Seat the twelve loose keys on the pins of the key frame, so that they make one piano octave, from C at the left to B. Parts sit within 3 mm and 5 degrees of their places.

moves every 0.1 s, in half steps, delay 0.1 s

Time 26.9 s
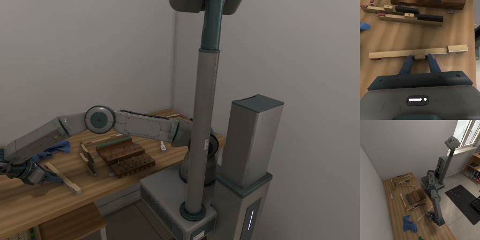C524 R384658437544571556579500439041e436586432

R504506506
R503504503
hold
hold
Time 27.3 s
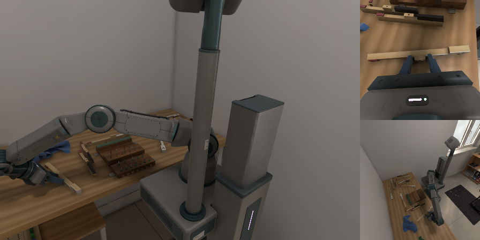C524 R385660438544570556579500439041e436586433

R502500501500500500460
hold
hold
hold
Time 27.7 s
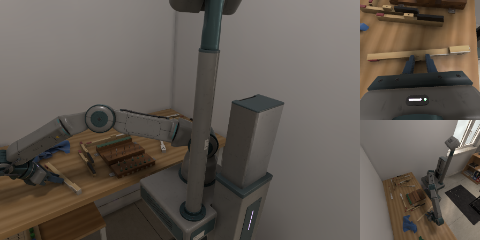C524 R385660438544570556579500439029e436585433

R499496502
R499482502497500501500
R500466500494500504500e511462506
R500466500488500511500
R501476498480500516500
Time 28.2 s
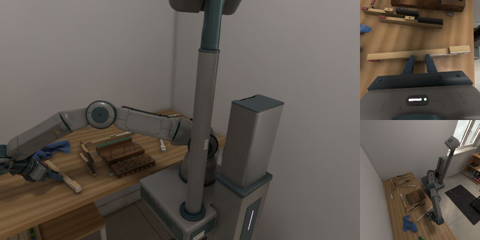C524 R385655438542573554579500439029e437582434

R499484497474500521500
R499484497471500524500
R499486497471500524500
R498486499469500523500
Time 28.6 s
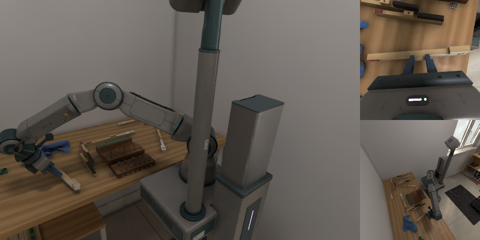C524 R385652438530587539579500439029e442568442

R498486499469500523500
R500486500471500524500
R502488501471500522500
R503488503469500521500
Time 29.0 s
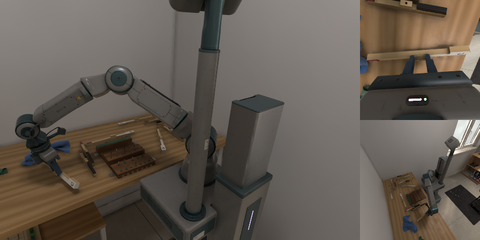C524 R385650438514597519579500439029e449556453

R504490506469500523500e541468571
R504492506471502524500e542476574
R504496506471502524500e542486576
R504498506471500524500e542496580
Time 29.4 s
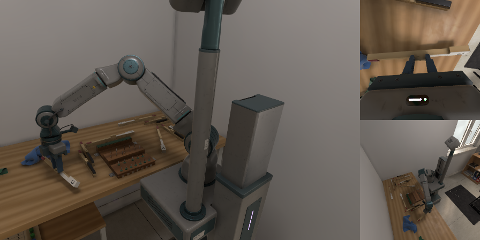C524 R385648439498600498579500439029e458549467

R506498508469500523500e540506586
R506500508469500523500e540514588
R504504508471500524500e537522583
R502506505471500524500
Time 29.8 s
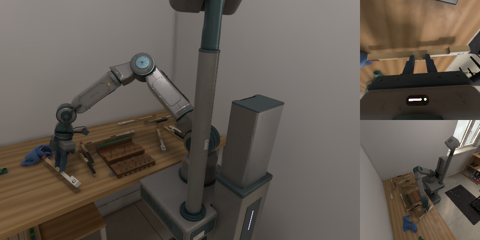C524 R387648440482595477579500439029e466549484

R503508503469500523500e536546586
R501508503469500523500e534554586
R501508504471500522500e532558579
R500508500474500521500e529560569
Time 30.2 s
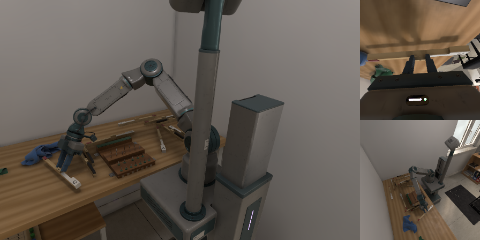C524 R387650441467584457579500439029e473557501

R500510500476500519500e525560557
R499512502480500516500
R502518501489500509500
R501524503494500504500
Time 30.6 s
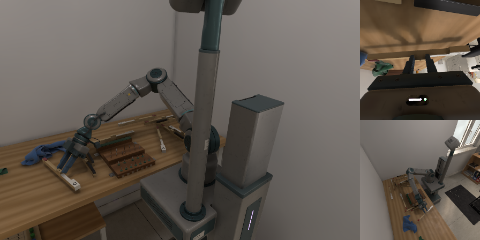C524 R387653441457572445579500439029e479569513

R502522501
R501518503500500500500
R500510500
hold
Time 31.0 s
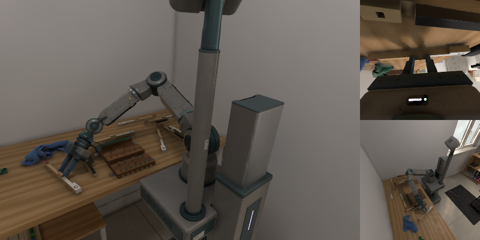C524 R387657441456570444579500439029e478574516

hold
hold
R500500500500500500510
R500500500500500500509
hold
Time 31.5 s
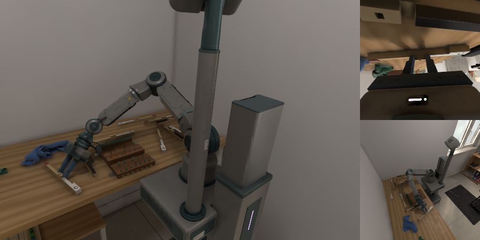C524 R387657441456571444579500439040e478574515

hold
R504492506
R512478515
R515460518
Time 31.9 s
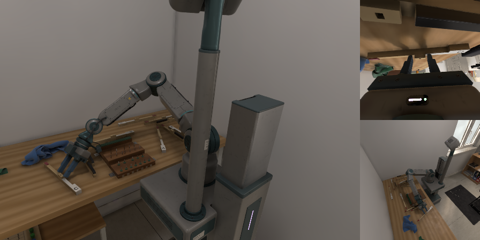C524 R387657441457571444579500439038e478574516

R512442515
R508434509
R505438504
R502456501
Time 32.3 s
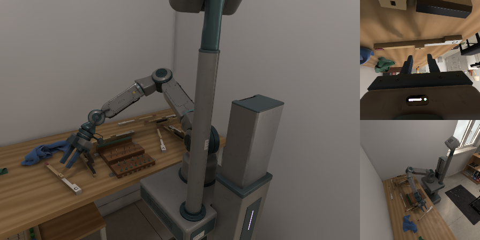C524 R390646444456571444579500439038e485569517

R500480500
hold
hold
hold
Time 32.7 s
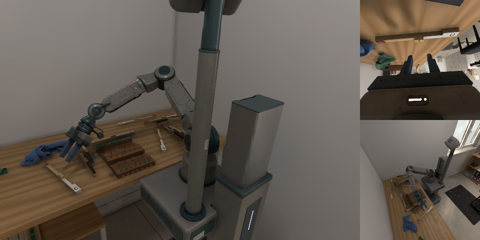C524 R390640444456571444579500439038e487567517

R499502496503494497480e490494492
R500504494509486492500
R501506492514480490500
R504508495518476489500
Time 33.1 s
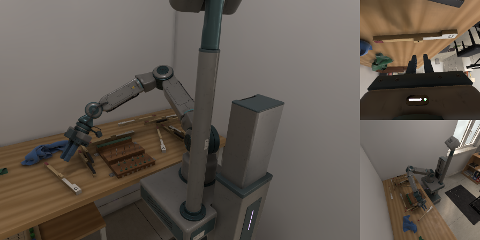C524 R390641444462574445583500444018e485566516

R504506495520474490500
R504506495523472489500
R504506495523470489500
R503506497524470491500
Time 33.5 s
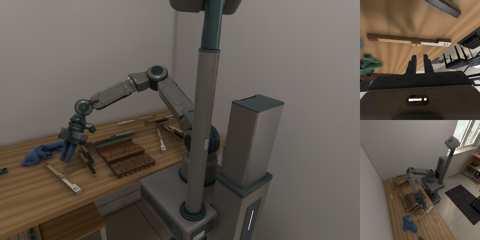C524 R391642443479584451592500461018e478566512

R503508497524470491500
R503506499525470494500
R501506498525470496500
R502504501525472496500
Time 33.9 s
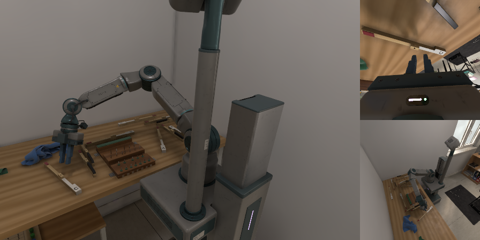C524 R391644442493593463598501482018e471565505

R503506499527472496500
R500504500526470498500
R499504497525470500500
R498504499525472502500
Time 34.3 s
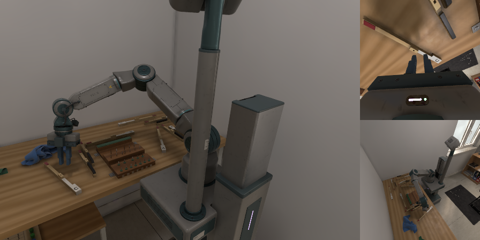C524 R391644442501598480600500504018e465563497

R498504499526472505500
R498504499526470505500
R498504499526470505500
R496502499525470507500
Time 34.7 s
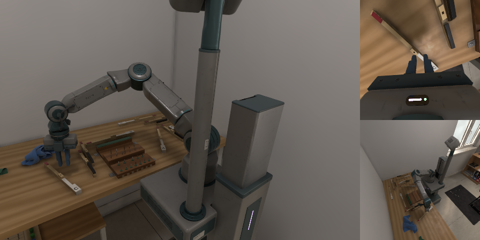C524 R391645442500600498597500525018e461560490

R496502499525470508500
R496502501522472510500
R494502500521472512500
R492500499523470512500
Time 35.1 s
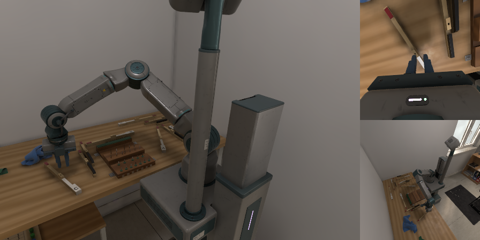C524 R390646442492599514589500545018e460557484

R493502496523470514500
R493500496520470515500
R493500496520470515500
R491500495518472515500
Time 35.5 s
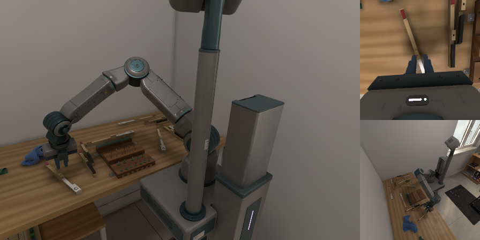C524 R388646442478594526577500563018e460553479

R492500493516474516500
R492500493514478515500
R494498494511482512500
R495500496508486509500
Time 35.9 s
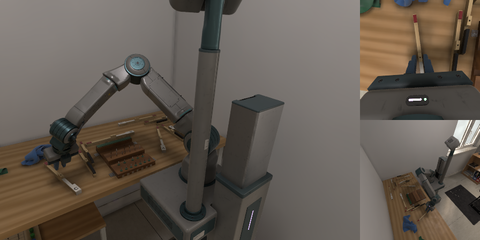C524 R386646440463588531565500576018e461550476

hold
R500502500
hold
hold
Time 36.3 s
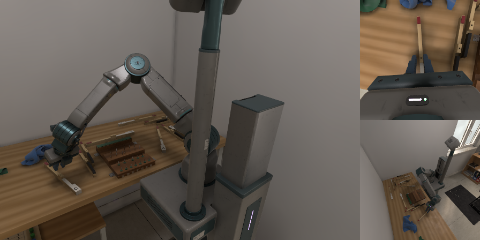C524 R386646440459586531561500579018e461549475

hold
R501522503500502500510
R501544504
R499552502
R499542502
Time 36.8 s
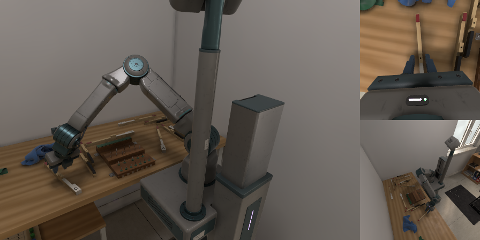C524 R386651440460586532562500579028e459551475

R502530501
R502520501
R500510500
hold
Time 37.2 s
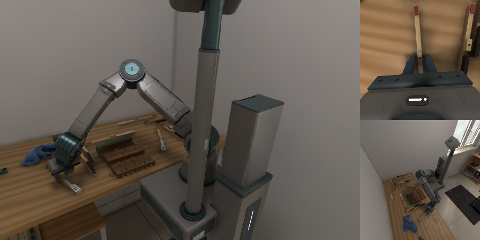C524 R386658440459586532562500579028e456555475

hold
hold
R501500498500500500472
hold
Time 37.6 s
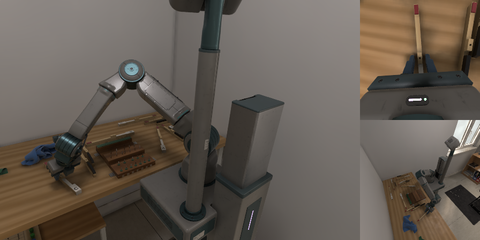C524 R386658441459586532562500579026e456555475

R500500500
hold
R500488500
R500466500e513484505
R503442503e528470505
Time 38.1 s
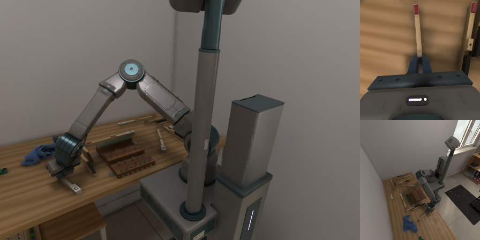C524 R386658440459586532562500579012e456555474

R510424508500502500500e539456505
R527422520500504500500e552448507
R547430535500508500500e563442513
R565448550500512500500e573442516
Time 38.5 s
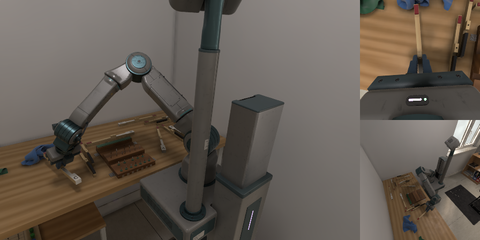C524 R388644442460586532563500578012e464546476

R575466558500514500500e576446513
R581482560501514498500e575452511
R583492560501512498500e573458508
R584498563500514500500e572460506
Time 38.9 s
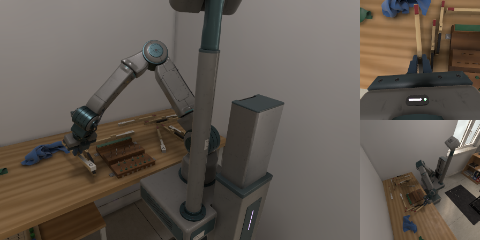C524 R403636453463586536569500572012e480535479

R585504565500514500500
R582508562501512498500
R573510553501510498500
R554514540500508500500
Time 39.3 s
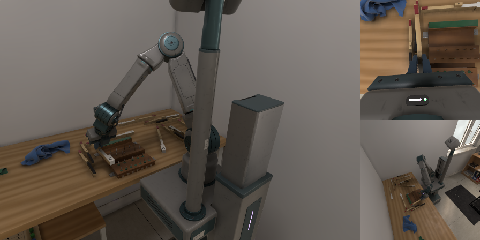C524 R420636467466586539576500565012e495527479

R533520526
R516520514
R507512504
hold
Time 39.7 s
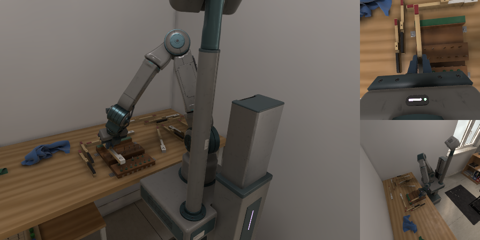C524 R429640473468586540578500562012e500525479

R500500500
hold
hold
R502512501
R502522501500502500500
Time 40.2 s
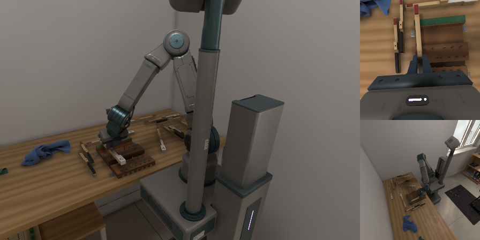C524 R429640473467586540578500562012e499525479

R500524500e478520520
R500520500
R502518501
R500516500
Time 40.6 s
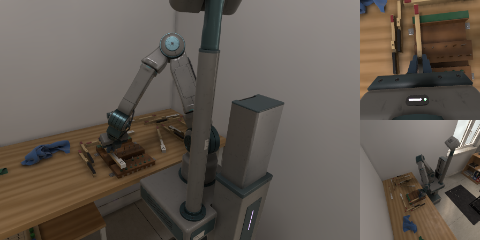C524 R429645473468586540579500562012e495528483

R500516500
R500516500
R500514500
R500512500
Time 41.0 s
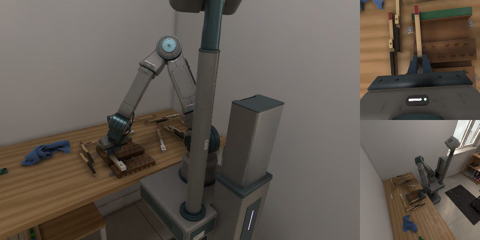C524 R429649473468586540579500562012e492531485

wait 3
R500500500500500500510
R500500500500500500506
hold
hold
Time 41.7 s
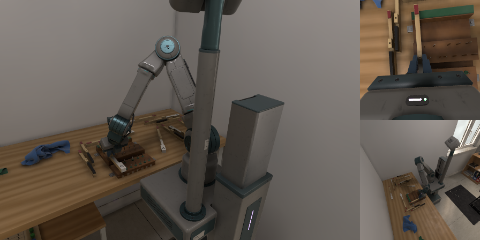C524 R429650473468586540579500562012e491532485

hold
hold
R500488500
R500464500
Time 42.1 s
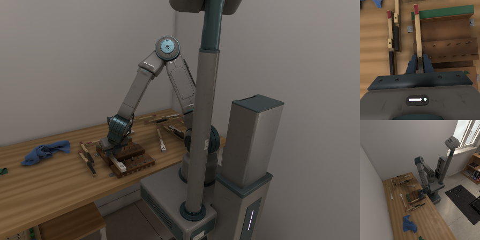C524 R429650473468586540579500562018e491532485

R502444513500502500500
R504436537500506500500e564462473
R503446565500514500500
R504464588500524500500
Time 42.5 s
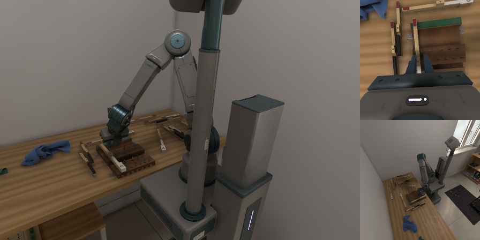C524 R429638478469586541580500559018e500525480

R505480597498532499500
R507490597498536499500
R509496596498538499500
R508498594501538498500
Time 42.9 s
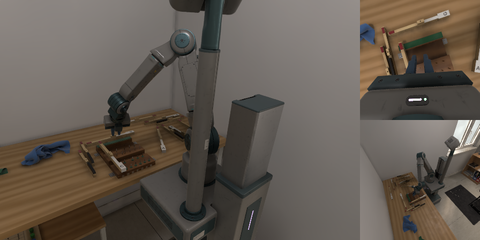C524 R431634498480586546592501539018e506524482

R507498596501538498500
R508500594500538500500
R508500594500538500500e496528541
R508500594500536500500
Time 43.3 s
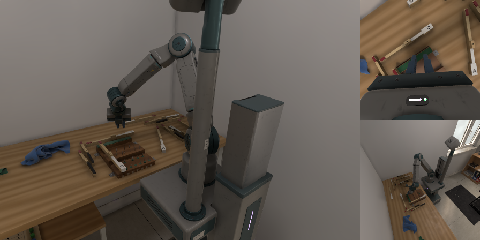C524 R432634517494587550599500513018e505528489

R508500594498536499500
R509500592497538501500
R507500591499538502500
R507500591500536500500
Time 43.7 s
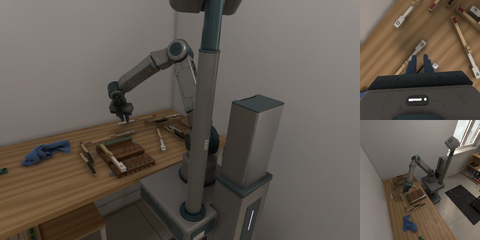C524 R434634537507587548599500485018e503535498

R507500591500536500500
R509500592500538500500
R509500592500538500500
R507500589500536500500
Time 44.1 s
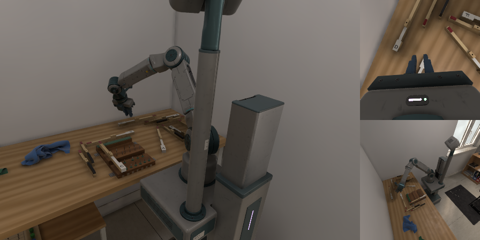C524 R435634556520588544591500459018e500543506

R507502589499536502500
R507504591499536502500
R506510593500536500500
R507514596500536500500
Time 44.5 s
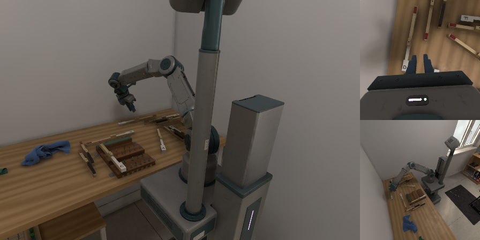C524 R436635575530588536577500437018e494555513

R506526587500532500500
R506538574502526501500
R501544551502516501500
R502544526
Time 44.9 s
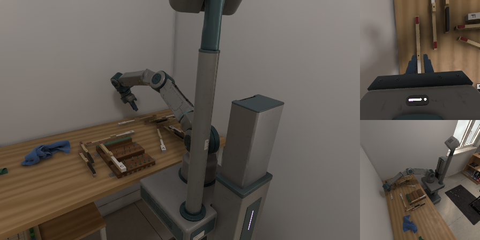C524 R437641591537588529562500421018e484574519

R502532507
R500516500
R498504499
R498502499
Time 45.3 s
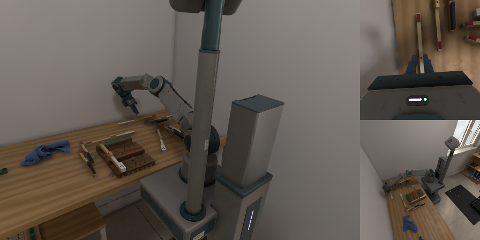C524 R437647593537588529561500421018e482580520

hold
R500500500
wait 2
R503520499500502500510
R503540497
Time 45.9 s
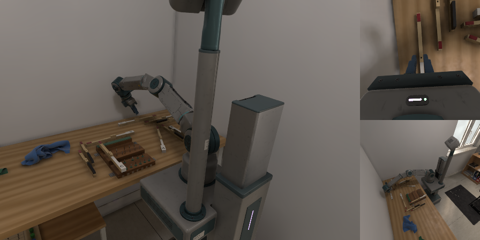C524 R437647593537588529561500421018e481580520

R503548497500502500500
R503538499
R502528501
R500520500
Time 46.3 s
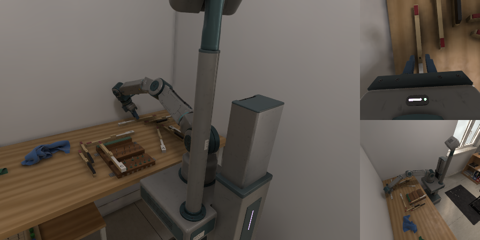C524 R438656593537588528560500420028e482584521

R500510500
hold
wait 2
R500500500500500500472
hold
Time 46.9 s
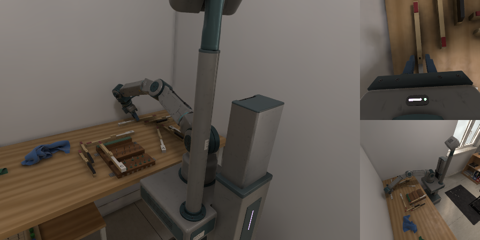C524 R438658593537588528560500420028e482585522

hold
hold
R500496500
R500476500
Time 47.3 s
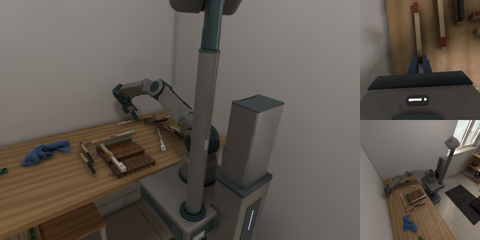C524 R438658593537588528560500420012e481585522

R501450498
R500426487
R498416474500496500500
R499424449500484500500
